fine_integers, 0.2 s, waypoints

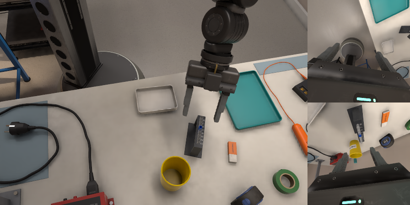R 625 -362 149, 13 -55 -82, 97 23 0, 66. L 538 -31 279, 0 0 -100, 0 -100 0, 110. Camera 615 -672 661, -18 48 -86, 90 42 5
62536,-36217,14908,16223,20559,-5078,6635,53805,-3067,27865,-31416,-3,6,11000

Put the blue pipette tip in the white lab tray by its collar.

63618,-35981,12574,16235,20559,-5063,2635,53777,-3085,27885,-31414,-3,3,11000
